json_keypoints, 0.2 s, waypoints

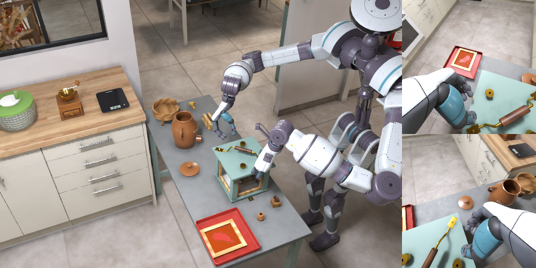R 675 -121 251, -22 54 -81, 63 -56 -54, 38, tips 21 29 154, 34 87 155, 9 87 154. L 633 129 253, -21 -55 -81, -62 -56 55, 37, tips 21 -29 153, 34 -87 154, 9 -87 154. Base. Camera 1320 1166 1514, -27 -70 -66, -93 37 -1
{"right": {"points": [701.4, -186.2, 348.5, 657.1, -104.8, 267.0, 693.3, -137.0, 235.6], "thumb": [21.2, 29.1, 153.6], "index": [33.5, 87.4, 154.8], "middle": [8.9, 87.1, 154.3]}, "left": {"points": [658.3, 195.4, 349.7, 615.4, 113.2, 268.4, 650.8, 145.5, 237.1], "thumb": [20.9, -29.2, 152.7], "index": [33.7, -86.7, 154.2], "middle": [9.2, -87.0, 154.3]}, "base": [0.0, 0.0, 0.000]}

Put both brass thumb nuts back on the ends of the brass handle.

{"right": {"points": [694.1, -172.0, 355.5, 644.2, -101.3, 267.4, 686.4, -129.5, 239.8], "thumb": [21.4, 29.0, 153.5], "index": [33.5, 87.5, 154.8], "middle": [8.9, 87.2, 154.3]}, "left": {"points": [668.5, 181.5, 357.0, 621.5, 109.4, 268.5, 663.4, 138.4, 241.5], "thumb": [21.1, -28.9, 152.7], "index": [33.6, -86.8, 154.2], "middle": [9.1, -87.7, 154.3]}, "base": [0.2, 0.2, 0.000]}
